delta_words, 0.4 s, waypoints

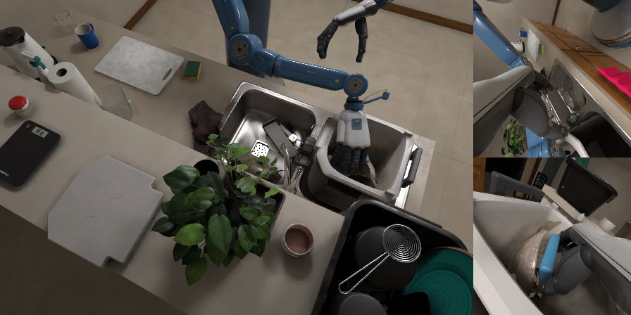R 419 1003 466, 5 97 -23, -6 -23 -97, 103, tips 20 5 177, 30 130 178, 5 130 178, -17 124 173, -40 126 155. L 379 827 813, -10 74 -67, 90 -21 -37, 110, tips 21 0 177, 30 -132 178, 5 -132 178, -18 -133 173, -39 -135 152. Camera 1242, -2 91 42, 100 2 0

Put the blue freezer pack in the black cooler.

R down 17 tipaway 3 tipleft 2 close 15t504538497i499477500m501489499r500500500l500500500 L right 0 tipaway 0 close 1t500500500i500500500m500500500r500500500l500500500
